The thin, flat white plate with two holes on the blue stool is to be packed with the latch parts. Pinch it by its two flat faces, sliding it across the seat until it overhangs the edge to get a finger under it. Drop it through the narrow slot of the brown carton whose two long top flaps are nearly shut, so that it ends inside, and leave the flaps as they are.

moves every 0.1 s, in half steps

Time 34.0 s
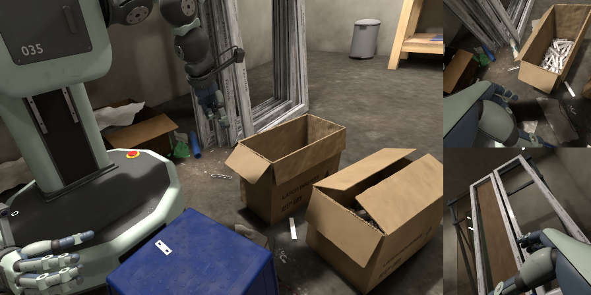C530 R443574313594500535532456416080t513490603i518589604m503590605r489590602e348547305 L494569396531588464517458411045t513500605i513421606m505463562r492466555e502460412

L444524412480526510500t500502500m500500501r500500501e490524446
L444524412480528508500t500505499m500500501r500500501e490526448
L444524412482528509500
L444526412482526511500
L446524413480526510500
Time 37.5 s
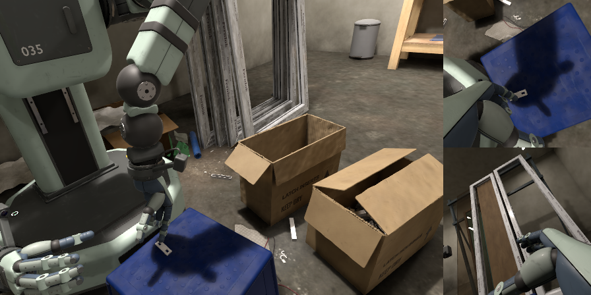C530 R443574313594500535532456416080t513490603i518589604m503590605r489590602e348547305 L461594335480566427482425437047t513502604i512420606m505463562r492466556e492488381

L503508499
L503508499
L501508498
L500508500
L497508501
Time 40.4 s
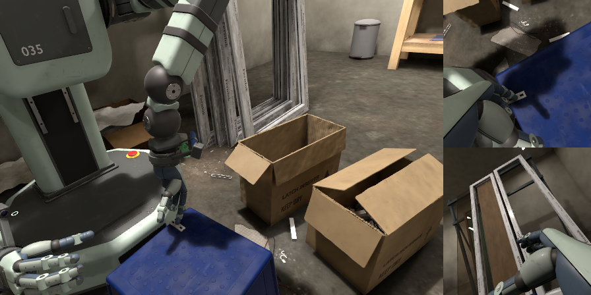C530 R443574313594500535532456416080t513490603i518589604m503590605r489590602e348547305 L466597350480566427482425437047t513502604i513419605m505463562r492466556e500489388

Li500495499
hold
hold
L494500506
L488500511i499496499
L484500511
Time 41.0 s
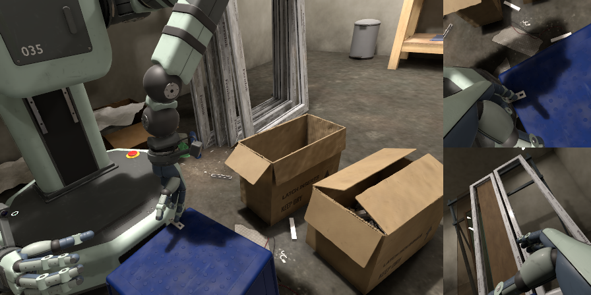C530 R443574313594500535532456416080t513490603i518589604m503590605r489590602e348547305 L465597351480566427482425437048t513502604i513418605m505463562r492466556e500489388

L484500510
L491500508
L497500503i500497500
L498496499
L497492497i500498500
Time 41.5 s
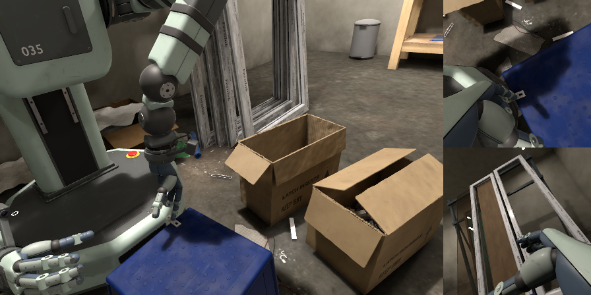C530 R443574313594500535532456416080t513490603i518589604m503590605r489590602e348547305 L463597352480566427482425437049t513502604i512416605m505463562r492466556e499489388

L499488497
L501488498i500502500
L500492500i500503500
hold
hold
hold
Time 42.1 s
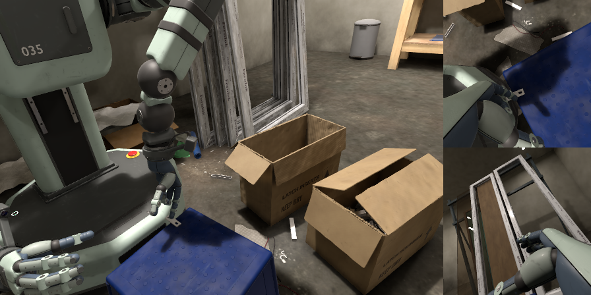C530 R443574313594500535532456416080t513490603i518589604m503590605r489590602e348547305 L463595352480566427482425437047t513502604i512419605m505463562r492466556e499488388

L490498511489496501500t500498500i500503500
L479500525478490503500t500494500i500506500
L477506537469486505500t500491500i500509500
L479510539467484504500t500489500i500510500
L483516541467484504500t500488500i500511500
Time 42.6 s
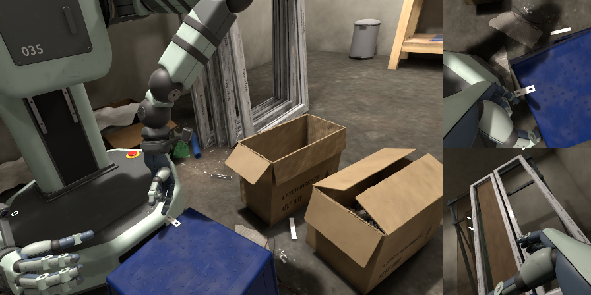C530 R443574313594500535532456416080t513490603i518589604m503590605r489590602e348547305 L458596359487547413491412453033t513492604i512430605m505463562r492466556e505497395

L488522538467484504500t500489500i500511500e543610607
L495528534469484505500t500491500i500511500e531624626
L500530532472486503500t500492500i500505500e507622620
L505530525472486501500t500498500i500504500e484612596
L506532519468484500500t500497500
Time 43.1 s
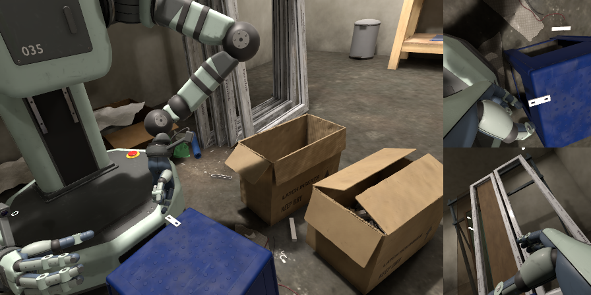C530 R443574313594500535532456416080t513490603i518589604m503590605r489590602e348547305 L458603366499524403499403476016t513481604i513441605m505464562r492466556e509526422

L508532513468486500500i500504500
L507526504475490500500t500501500i500501500
L503516497483494501500t500499500i500501500
L499508496
hold
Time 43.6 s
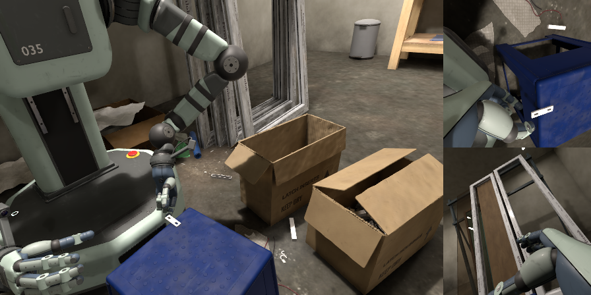C530 R443574313594500535532456416080t513490603i518589604m503590605r489590602e348547305 L459607367506509401500400491014t513480604i513442605m505464562r492466556e503539428

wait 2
L500498500
L501498498t500499500i500501500
L506498489
L511498478t500494499i500505499m500500499r500500499
L512500477t500498500i500502500m500499500r500500499
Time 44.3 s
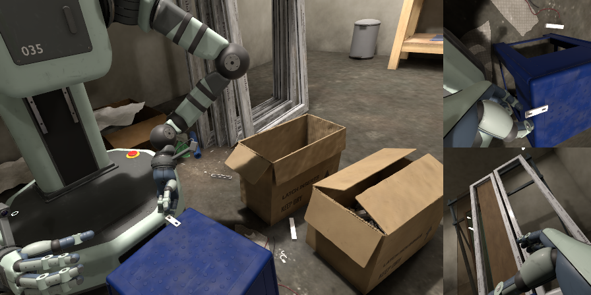C530 R443574313594500535532456416080t513490603i518589604m503590605r489590602e348547305 L461607364506508401500400492010t513477604i513445605m505464562r492466555e503538427

L508500482t500497499i500503499m500499500
L504500489t500501500i500499500m500500501r500500501
L502500494t500499500i500502500r500500501
Lt500495499i501505499m500501498r500500498
L500498500i501506499
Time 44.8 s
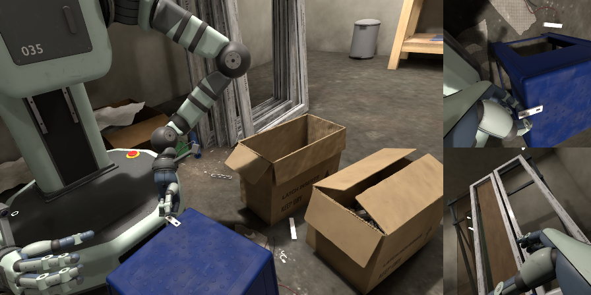C530 R443574313594500535532456416080t513490603i518589604m503590605r489590602e348547305 L462608362506508401500400492005t513474604i513448604m505464561r492466554e504537425

Lt500501501i500498501m500500501r500500501
Lt500500501i500499501m500500502r500500502
Lt500499501i500501501
Lt500496500i500504500
Lt500495500i500504500
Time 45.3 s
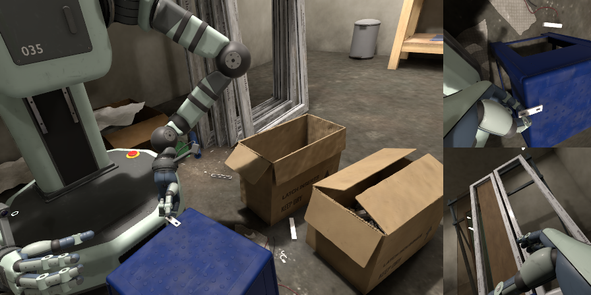C530 R443574313594500535532456416080t513490603i518589604m503590605r489590602e348547305 L462607362506509401500400492002t513472604i514450605m505464563r492466556e504537425

Lt500495500i500505500
Li500505500
Lt500496500i501505500
Lt500496500i501505500
Lt500497499i501503499m500500499
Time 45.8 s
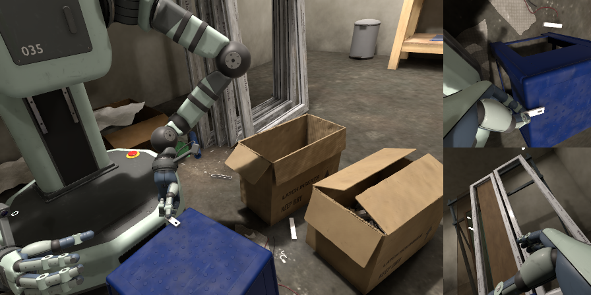C530 R443574313594500535532456416080t513490603i518589604m503590605r489590602e348547305 L462607362506509401500400491000t513467605i514454606m505464563r492466556e504537425

Lt500493497i501507497m500500498r500500498
Lt501494497i501505497m500500497
Lt501495498i500501499m500500497r500500497
L500498500i500500499m500500497
L497492501t501494498i500500499r500500498
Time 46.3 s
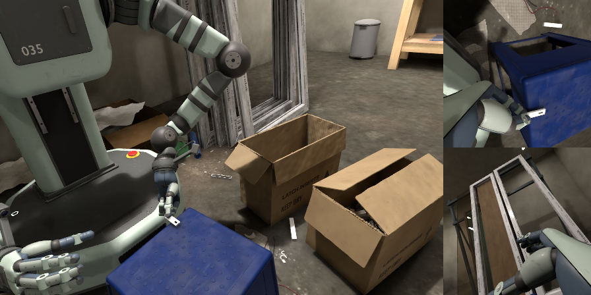C530 R443574313594500535532456416080t513490603i518589604m503590605r489590602e348547305 L462607362506509401500400491000t513469605i514457605m505464559r492466553e504537425

L499486504i500500499m500500498r500499498
L504480514501504496500
L513474525503510490500
L526470531507526477500
L536470531512540464500
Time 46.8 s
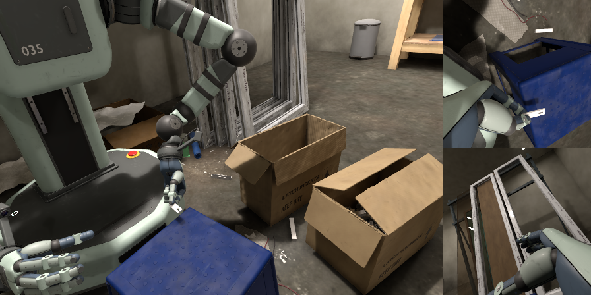C530 R443574313594500535532456416080t513490603i518589604m503590605r489590602e348547305 L465601367494513401487401488000t513469604i514457605m505464557r492465551e508530428

L545472529516546457500
L552472527516548457500
L560474524516548457500
L565476521516548457500
L572476519518548458500
